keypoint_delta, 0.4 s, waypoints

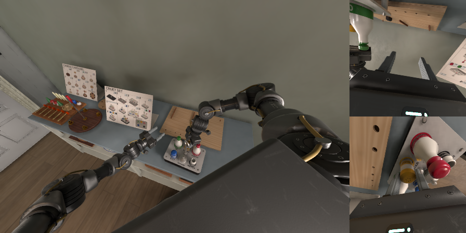R 90 706 367, -22 97 -7, 30 0 -95, 38. L -105 670 437, 67 14 73, -74 0 68, 62. Base. Camera 814, 0 76 65, 100 0 0

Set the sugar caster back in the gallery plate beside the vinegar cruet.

R500507499504500491497500509 L500500500500500500500500500 B500500500
